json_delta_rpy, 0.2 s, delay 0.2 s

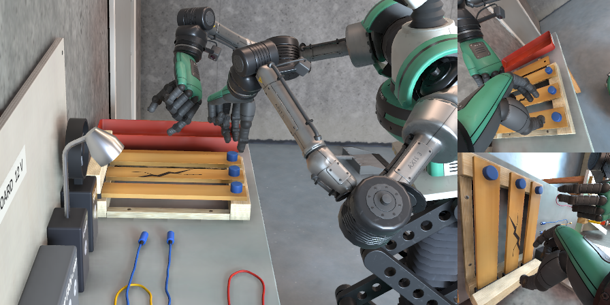R 599 31 951, 65 18 -74, -59 73 -34, 41, tips 15 8 124, 15 85 126, 6 44 74, -10 40 66, -22 39 60. L 446 131 951, -1 -1 -100, -36 93 0, 35, tips 15 -22 124, 24 -72 125, 6 -71 125, -10 -40 66, -22 -39 60. Base. Camera 473 1411 1464, -1 -92 -39, -100 -1 5

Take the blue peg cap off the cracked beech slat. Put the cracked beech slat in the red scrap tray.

{"right": {"position": {"x": -6.0, "y": 8.5, "z": -11.9}, "rotation": {"roll": 0.7, "pitch": 10.8, "yaw": -9.4}, "grip": 0.42}, "left": {"position": {"x": -0.2, "y": -16.3, "z": -9.9}, "rotation": {"roll": -0.1, "pitch": 0.0, "yaw": -4.4}}}
